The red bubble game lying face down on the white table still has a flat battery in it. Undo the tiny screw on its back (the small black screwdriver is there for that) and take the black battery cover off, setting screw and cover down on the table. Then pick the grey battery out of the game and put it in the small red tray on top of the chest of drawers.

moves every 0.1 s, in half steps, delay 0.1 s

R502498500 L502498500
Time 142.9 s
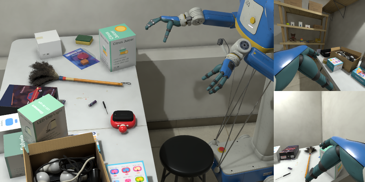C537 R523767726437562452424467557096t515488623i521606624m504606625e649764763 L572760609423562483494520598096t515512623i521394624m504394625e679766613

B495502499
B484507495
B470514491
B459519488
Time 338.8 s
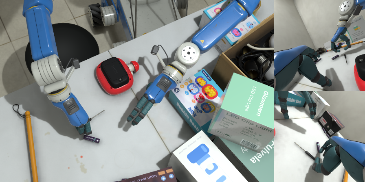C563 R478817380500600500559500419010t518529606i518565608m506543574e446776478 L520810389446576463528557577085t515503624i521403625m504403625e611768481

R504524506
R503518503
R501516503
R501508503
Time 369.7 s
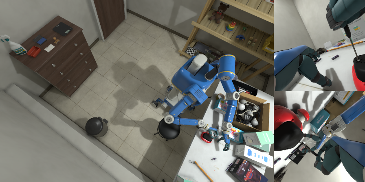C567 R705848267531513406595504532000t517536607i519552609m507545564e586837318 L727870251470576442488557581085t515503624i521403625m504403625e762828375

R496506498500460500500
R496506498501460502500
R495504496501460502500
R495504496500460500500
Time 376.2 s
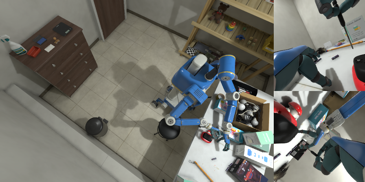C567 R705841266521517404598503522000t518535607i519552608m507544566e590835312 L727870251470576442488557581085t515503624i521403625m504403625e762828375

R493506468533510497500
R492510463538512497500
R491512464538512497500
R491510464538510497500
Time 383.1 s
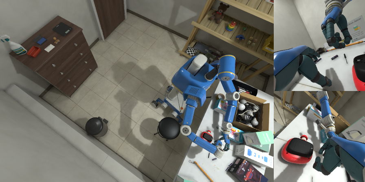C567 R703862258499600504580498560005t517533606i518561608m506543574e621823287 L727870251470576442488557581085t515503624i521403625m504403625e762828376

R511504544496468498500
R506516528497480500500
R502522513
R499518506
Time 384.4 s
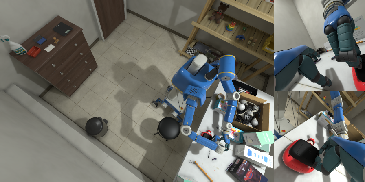C567 R705869267500600500565500576005t517533607i518561608m506543574e623827288 L727870251470576442488557581085t515503624i521403625m504403625e762828376

hold
hold
Rt500505500i500496501
hold
Ri500495500
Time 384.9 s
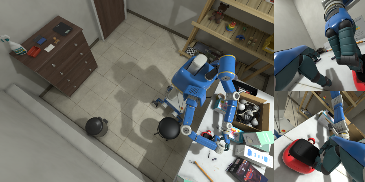C567 R705870267500600500565500576004t517533606i518561608m506543574e624827288 L727870251470576442488557581085t515503624i521403625m504403625e762828376

Ri500495500
Ri501495500
Rt500501500i500496500
Rt500502500i500496500
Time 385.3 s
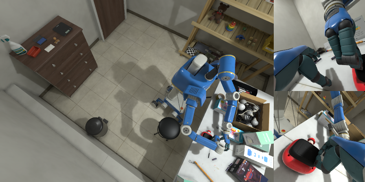C567 R705870267500600500565500576000t517538606i519554608m506543574e624827288 L727870251470576442488557581085t515503624i521403625m504403625e762828376

Rt500500499i500499500
Rt500502498i500498499m500500499
Rm500500497
Rt501503499i501497499
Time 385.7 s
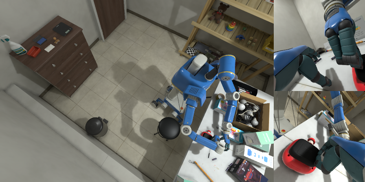C567 R705870267500600500565500576000t517538606i519553608m506543574e624827288 L727870251470576442488557581085t515503624i521403625m504403625e762828376

Rm500500497
Rm500500497
Rm500500497
Rm500500497
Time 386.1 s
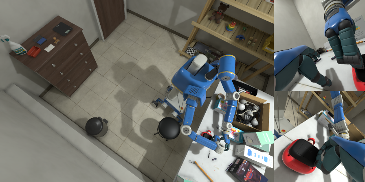C567 R705870267500600500565500576000t518538606i520553607m506543570e624827288 L727870251470576442488557581085t515503624i521403625m504403625e762828375

hold
Rm500500497
R498500501
R498496501
R498492501
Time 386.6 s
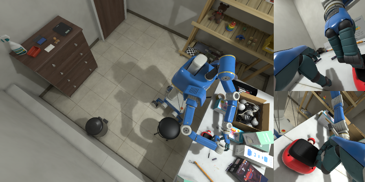C567 R705870267500600500565500576000t518538606i520553607m506543565e624827288 L727870251470576442488557581085t515503624i521403625m504403625e762828375

R498486501
R500482503
R500478503
R500476503
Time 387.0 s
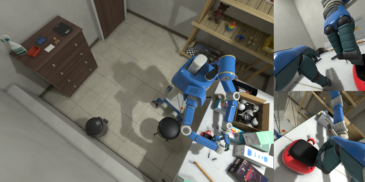C567 R705868267500600500565500576000t518539606i520552608m507543565e623827288 L727870251470576442488557581085t515503624i521403625m504403625e762828376

R501476502
R500482503
R500490503
R500494503
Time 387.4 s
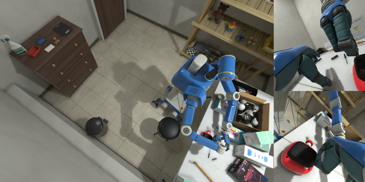C567 R705864267500600500565500576000t518538606i520552608m507543565e623825287 L727870251470576442488557581085t515503624i521403625m504403625e762828376

hold
hold
hold
R493496490500510500500
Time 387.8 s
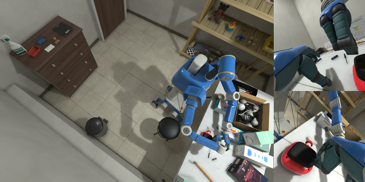C567 R705864267500600500565500576000t518538606i520552608m507543565e623825287 L727870251470576442488557581085t515503624i521403625m504403625e762828376

R483496478500522500500
R473494465500532500500
R471494459499538498500
R470492457499540498500
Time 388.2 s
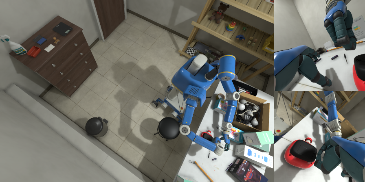C567 R702864261500600501577500564000t518538606i520552608m507543565e620824288 L727870251470576442488557581085t515503624i521403625m504403625e762828376

R470494457500540500500
R470494457500540500500i500497497m500501499
R470496457498540501500
R468506454498540501500
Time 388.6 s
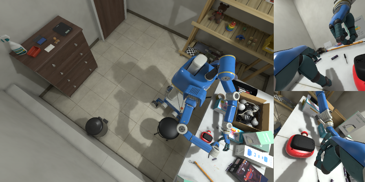C567 R696863252500600501592500540000t518538606i519553608m506544564e613823290 L727870251470576442488557581085t515503624i521403625m504403625e762828376

R465516454500540500500
R462530451499540498500e476500511
R458540449500540500500
R458544449498538501500
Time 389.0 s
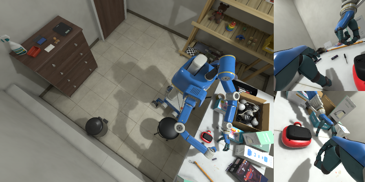C567 R688868242500600501599500513000t518538606i519553607m507544564e607822292 L727870251470576442488557581085t515503624i521403625m504403625e762828376

R462544453498536501500
R472538466497528500500
R483530481499516498500
R492526493500508500500
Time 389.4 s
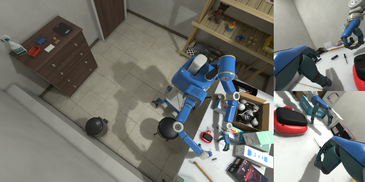C567 R681877233500600500600500491000t518538606i519553607m507544564e604824294 L727870251470576442488557581085t515503624i521403625m504403625e762828376

R497524500
R500514503
hold
hold
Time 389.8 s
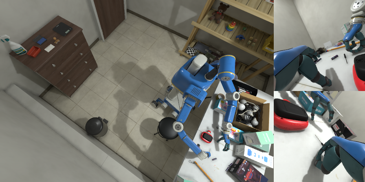C567 R681881232500600501599500488000t518538606i519553607m507544564e605826295 L727870251470576442488557581085t515503624i521403625m504403625e762828376

R501500504
R500504503
R501506502
R501502502
hold
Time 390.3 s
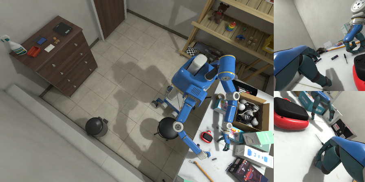C567 R681882232500600501599500488000t518538606i519553607m507544564e605827295 L727870251470576442488557581085t515503624i521403625m504403625e762828376

R500502503
hold
hold
Rt500501500i500498499
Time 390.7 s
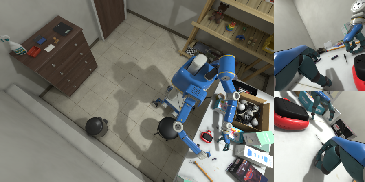C567 R681882232500600500599500488000t518538605i519553607m507544564e605827295 L727870251470576442488557581085t515503624i521403625m504403625e762828376

Rt500499500i500499500
Rt500498500i500502500
Rt500496500i499505500
Rt500491500i499511500m500500502
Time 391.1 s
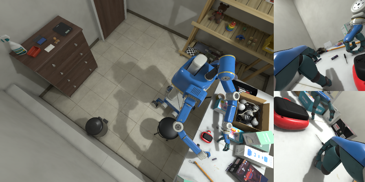C567 R681883232500600501599500488000t518537606i519553607m507544564e605827295 L727870251470576442488557581085t515503624i521403625m504403625e762828376

Rt500493502m500498504
Rt500496501i499506501m500499507
Ri499503501m500500506
Rm500501505
